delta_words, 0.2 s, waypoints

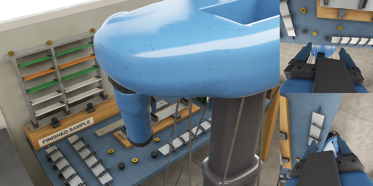R 359 929 1288, 0 100 -1, 90 -1 -43, 69. L -39 819 1135, 0 100 0, 88 0 48, 94. Base. Camera 1074, -4 52 85, 100 7 0

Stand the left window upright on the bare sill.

R left 52 down 24 near 9 cw 11 L right 0
